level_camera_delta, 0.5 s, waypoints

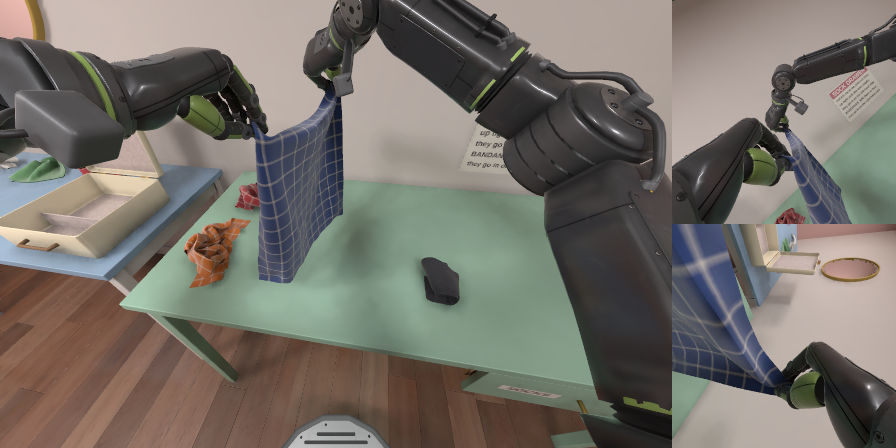R -5 111 574, 27 64 72, -94 0 35, 0, tips 14 42 124, 22 49 125, 7 49 126, -12 47 121, -27 49 109. L -106 108 299, 32 76 57, -39 65 -65, 0, tips 13 -50 120, 17 -57 126, 4 -55 125, -12 -49 122, -27 -51 109. Base. Head 0 42. Camera 734, 0 67 74, 100 0 0

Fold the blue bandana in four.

R501501501500500500500t506535482i497481491m498489495r500500500l499501500 L501500501500500500500t506479488i503521491m501509496r500500500l500500500 B435392593 E501500
